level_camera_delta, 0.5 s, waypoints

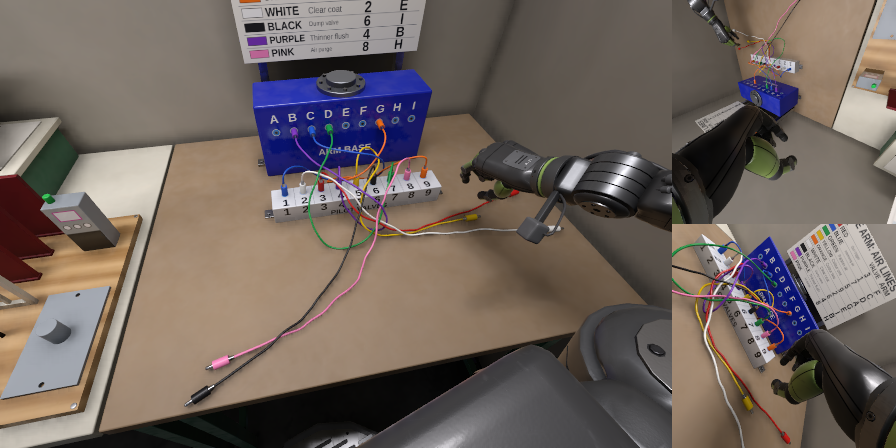R 265 390 436, 2 88 48, -64 -35 68, 14, tips 15 27 124, 15 67 125, 7 43 74, -10 40 66, -22 39 59. L -418 23 400, -37 59 72, -84 -54 2, 14, tips 15 -26 124, 15 -68 126, 6 -43 74, -10 -40 66, -21 -39 60. Base. Head -26 49. Camera 505, 0 75 66, 100 0 0

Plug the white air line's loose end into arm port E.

R663533461466559497499t500500500i500500500m500500500r500500499l500501499 L501499499500500500499t501501500i500500500m500500500r500500500l500500500 B500500500 E501500
